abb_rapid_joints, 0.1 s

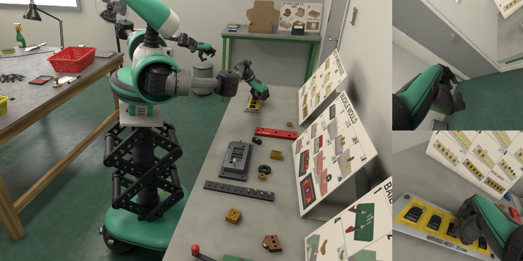R joints 89 1 -91 64 45 -85 102, 616 61 13, 5 10 -99, 84 -54 -1, 0, tips 18 37 106, 19 57 108, 7 43 73, -10 40 64, -22 40 57. L joints 79 117 -79 133 38 -34 51, 442 468 128, 37 24 -90, -92 -4 -39, 14, tips 17 -27 106, 17 -67 108, 6 -44 74, -10 -40 66, -21 -39 60. Torso joints 220. Base. Camera -50 -1347 731, 19 84 -51, 98 -22 -1
T_ROB_R: MoveAbsJ [89.2,0.7,-90.6,64.4,44.8,-85.4,102.2], vmax, fine, tool0;
T_ROB_R: g_MoveTo 0.0;
T_ROB_R: Set_thumb [17.6,37.0,106.2];
T_ROB_R: Set_index [18.6,57.1,107.6];
T_ROB_R: Set_middle [6.6,43.1,72.7];
T_ROB_R: Set_ring [-10.0,39.9,63.8];
T_ROB_R: Set_little [-22.0,40.3,57.1];
T_ROB_L: MoveAbsJ [79.4,117.2,-79.5,132.9,38.1,-33.8,51.0], vmax, fine, tool0;
T_ROB_L: g_MoveTo 13.6;
T_ROB_L: Set_thumb [17.1,-26.7,106.2];
T_ROB_L: Set_index [17.4,-66.7,108.1];
T_ROB_L: Set_middle [6.3,-43.8,74.1];
T_ROB_L: Set_ring [-9.9,-40.2,66.0];
T_ROB_L: Set_little [-21.1,-38.8,59.6];
Set_torso [220.2];
Set_base [0.0,0.0,0.0];

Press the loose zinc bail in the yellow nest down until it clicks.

T_ROB_R: MoveAbsJ [89.4,0.8,-90.4,64.6,44.9,-85.6,102.0], vmax, fine, tool0;
T_ROB_R: Set_thumb [17.6,36.9,106.2];
T_ROB_R: Set_index [18.5,57.1,107.6];
T_ROB_R: Set_middle [6.6,43.2,73.8];
T_ROB_R: Set_ring [-10.0,40.3,65.1];
T_ROB_R: Set_little [-21.9,40.3,58.3];
T_ROB_L: g_MoveTo 13.9;
T_ROB_L: Set_index [17.4,-67.4,108.2];
T_ROB_L: Set_middle [6.3,-43.9,73.6];
T_ROB_L: Set_little [-20.8,-38.7,59.6];
